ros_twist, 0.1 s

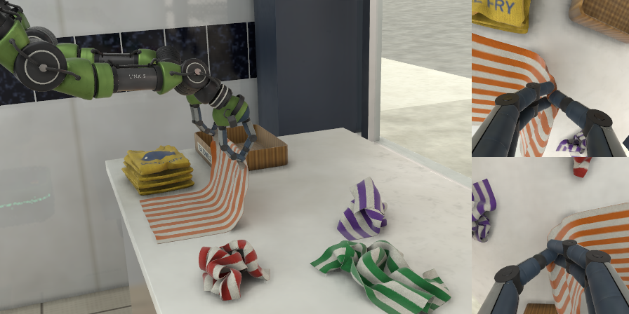R 766 -133 196, 20 0 -98, -97 17 -20, 0, tips 0 1 143, 12 4 143, -12 9 147. L 763 140 196, 20 0 -98, 96 19 20, 0, tips 0 7 145, 12 -4 146, -12 -5 147. Base. Camera 340 -1486 644, 28 91 -30, 95 -30 -5

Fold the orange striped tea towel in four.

right_twist: {linear: {x: -0.028, y: 0.005, z: -0.025}, angular: {x: 0.00, y: 0.00, z: 0.04}}
right_gripper: {position: 0.001}
right_thumb: {thumb_x: 0.000, thumb_y: 0.000, thumb_z: 0.000}
right_index: {index_x: 0.000, index_y: 0.000, index_z: 0.000}
right_middle: {middle_x: 0.000, middle_y: 0.000, middle_z: 0.000}
left_twist: {linear: {x: -0.032, y: 0.006, z: -0.030}, angular: {x: 0.02, y: 0.04, z: -0.04}}
left_gripper: {position: 0.000}
left_thumb: {thumb_x: 0.000, thumb_y: 0.000, thumb_z: 0.000}
left_index: {index_x: 0.000, index_y: 0.000, index_z: 0.000}
left_middle: {middle_x: 0.000, middle_y: 0.000, middle_z: 0.000}
cmd_vel: {linear: {x: 0.000, y: 0.000}, angular: {z: 0.00}}
